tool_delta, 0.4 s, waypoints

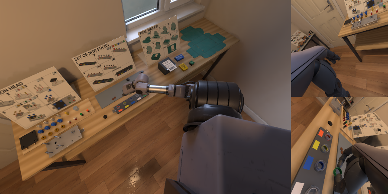R -134 819 440, -8 96 25, -96 -2 -27, 7, tips 15 30 108, 22 60 110, 5 44 68, -12 41 61, -27 38 55. L -233 678 -322, 0 100 0, 97 0 -25, 96, tips 15 12 123, 26 -105 124, 5 -106 125, -16 -106 122, -40 -102 103. Base. Camera 865, 0 89 45, 100 0 0

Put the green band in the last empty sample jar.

R496408492516502560493t501504499i500497499m500500501r500500500l500500500 L500500500500500500500t500500500 B500500500
